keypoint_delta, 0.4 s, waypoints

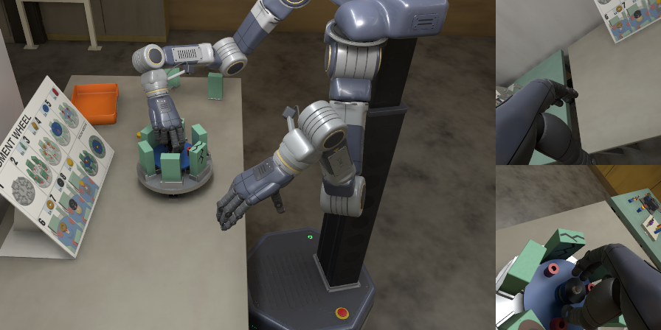R -176 860 1107, 0 100 1, 43 1 -90, 44, tips 16 17 124, 24 76 125, 7 76 125, -10 40 63, -21 39 58. L 33 713 704, 0 100 0, 98 0 22, 96, tips 15 12 123, 21 -106 124, 4 -106 125, -13 -107 122, -28 -104 102. Base. Camera 987, 2 64 77, 100 -4 0

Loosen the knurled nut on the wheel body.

R499500500558499503446499493t500500500i500500500m500500500r500500503l500500502 L500500500 B500500500
